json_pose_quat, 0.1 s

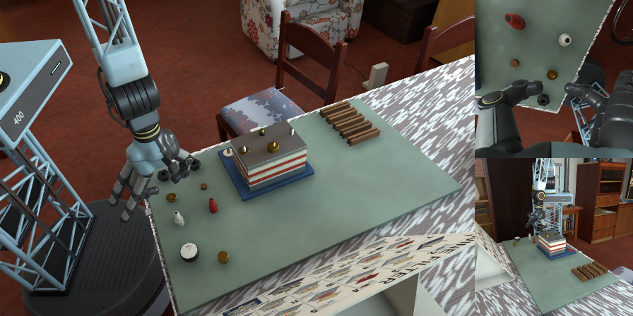R 466 -100 75, -2 -2 -100, -77 -63 3, 37, tips 0 -31 158, 30 121 160, 0 29 161, -30 124 157. Base. Camera 719 -607 709, -9 68 -73, 100 3 -9
{"arm": {"position": [0.466, -0.100, 0.075], "rotation": [0.015, 0.904, -0.428, -0.005], "gripper": 0.037, "thumb": [0.000, -0.031, 0.158], "index": [0.030, 0.121, 0.160], "middle": [0.000, 0.029, 0.161], "ring": [-0.030, 0.124, 0.157]}, "base": [0.000, 0.000, 0.000]}

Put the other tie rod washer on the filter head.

{"arm": {"position": [0.465, -0.099, 0.059], "index": [0.030, 0.124, 0.157], "ring": [-0.030, 0.124, 0.158]}}
